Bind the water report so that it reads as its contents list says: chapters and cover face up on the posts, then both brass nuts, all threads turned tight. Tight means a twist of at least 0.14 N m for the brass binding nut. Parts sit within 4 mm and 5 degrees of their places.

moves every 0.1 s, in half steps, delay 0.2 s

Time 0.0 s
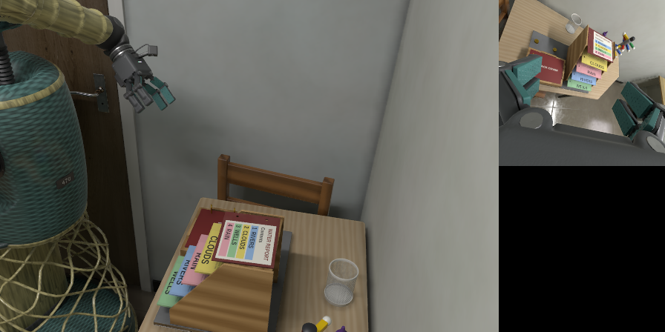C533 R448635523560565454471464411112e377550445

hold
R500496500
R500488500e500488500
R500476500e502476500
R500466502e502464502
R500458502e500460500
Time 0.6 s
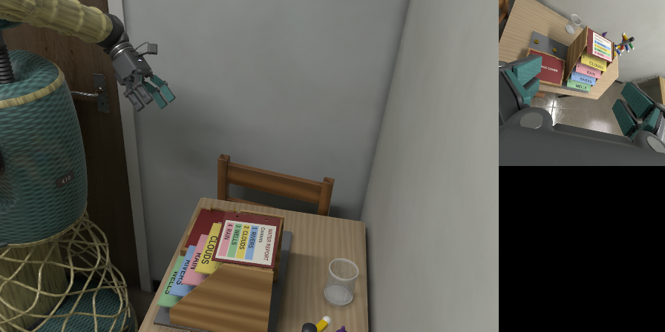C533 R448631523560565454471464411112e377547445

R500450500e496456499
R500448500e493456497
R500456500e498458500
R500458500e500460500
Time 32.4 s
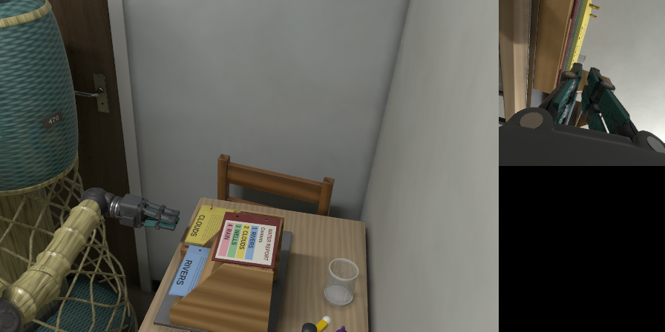C533 R452719504598504483504400499026e375699396

R512498403e452440433
R515498406e455442439
R516498412e459446448
R513498433e467460463
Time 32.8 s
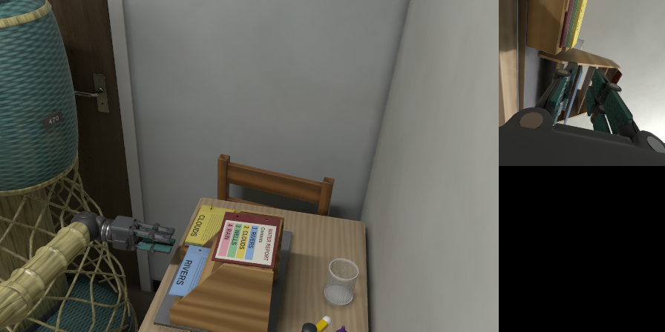C533 R453719485598500483500400500026e364686381

R509498456
R503500479
R501500494
hold
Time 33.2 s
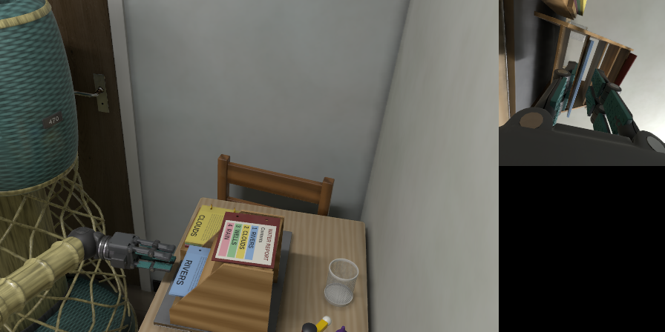C533 R456718472599501483500400500026e359679375

hold
R516498497500500498500
R534498494
R544498495
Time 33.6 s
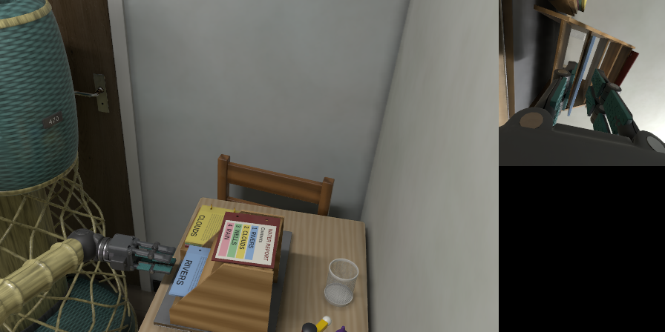C533 R458718471598500483500400500026e359679375

R546500494
R539498493
R530498495
R514500498
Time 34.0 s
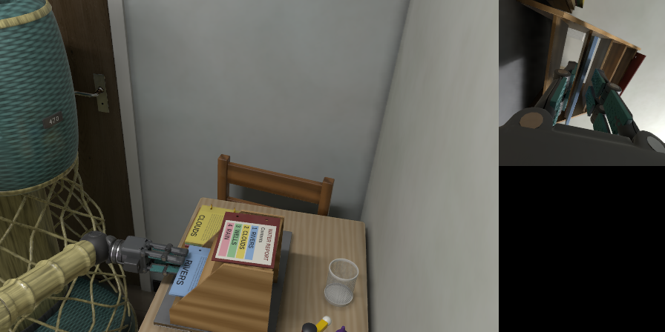C533 R467718469598499483499400500026e365677375

R504500499
hold
R500500502500500500474
hold
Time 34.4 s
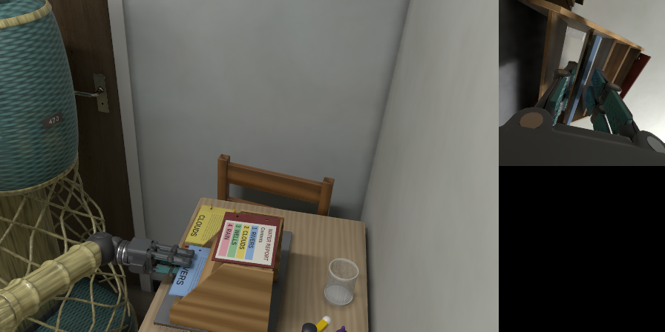C533 R468718469598500483500400500026e366677375

hold
hold
hold
hold
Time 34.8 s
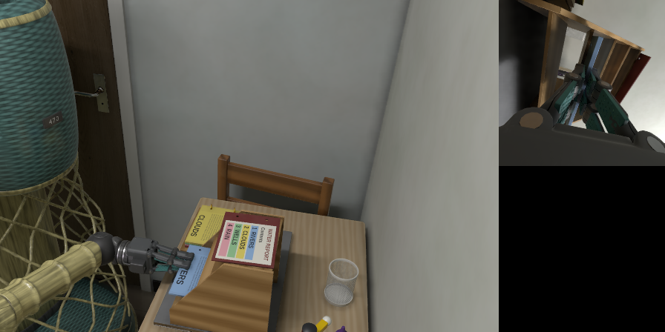C533 R469718469598500483500400500005e366677376

R484494503e486504498
R463488506
R439486512
R423488515
R412490517e456512493
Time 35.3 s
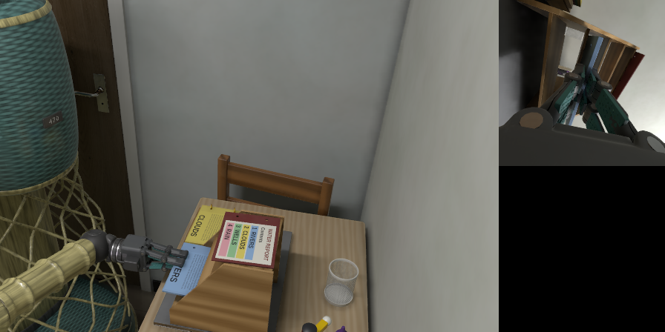C533 R459716471599500483500400500005e361677374

R408488521e453518498
R417488540e473530511
R437490561e501546528
R471496582e535560549
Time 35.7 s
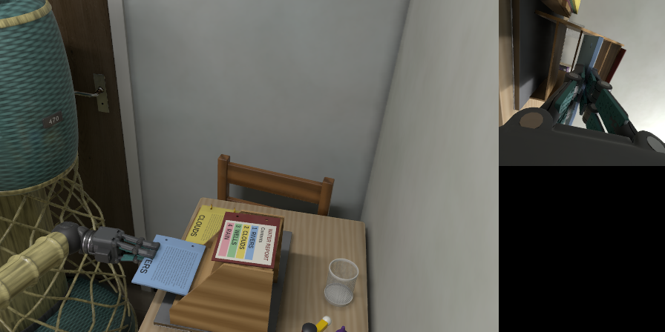C533 R442714476599500483500400499005e353681374

R498498596e560568567
R515498599498500500500e569568576
R519498600e566564582
R518498598e563560585
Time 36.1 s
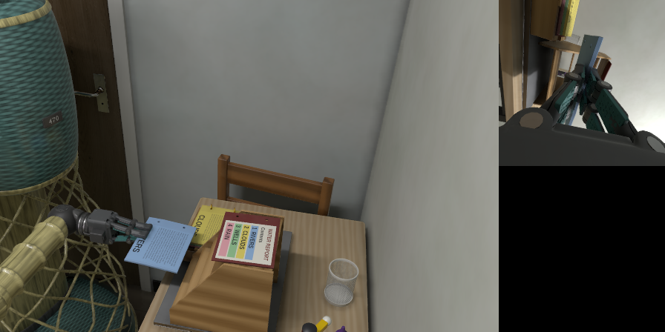C533 R439713496598500482500400500005e364695388

R520498598e561554587
R532500592e559544583
R548498581e557530576
R570500553
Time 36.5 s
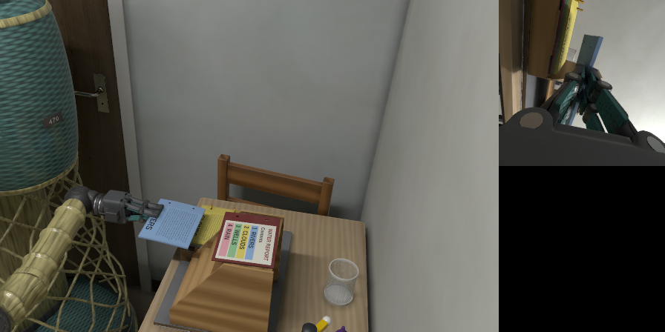C533 R446712519598500482500400500005e377707407

R585500526
R592500505
R586504496e531480503
R564510493e516488499
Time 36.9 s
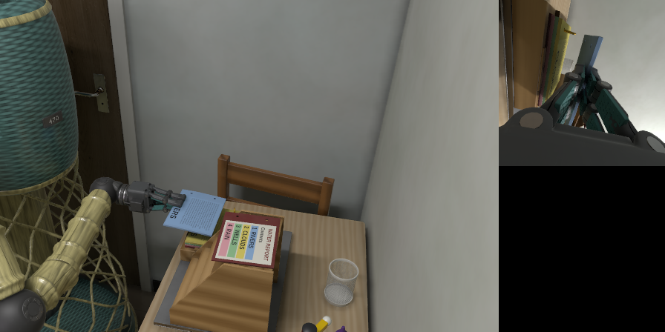C533 R464713524598500482500400500005e389707415

R539516493
R519512495
hold
R500500498
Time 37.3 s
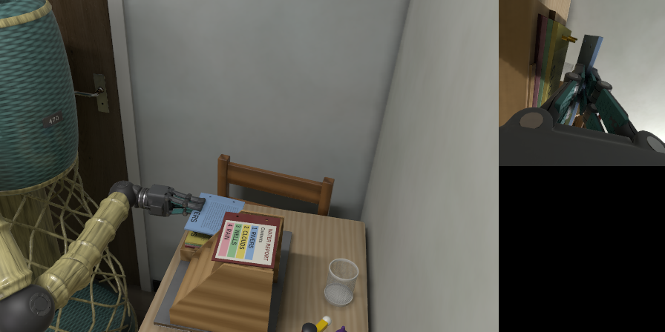C533 R472715524598500482500400500005e392705415

hold
R500502498
R500512498
R502522498
R502520500501500506500
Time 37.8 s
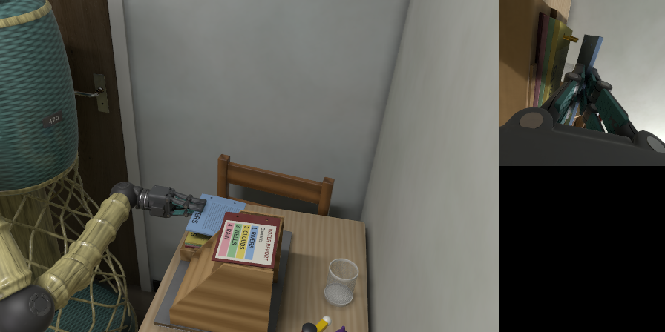C533 R472716523598500483500400500005e391705415

R500512500502500512500
R500506500503500518500
R500504500504500522500
R500500502503500520500
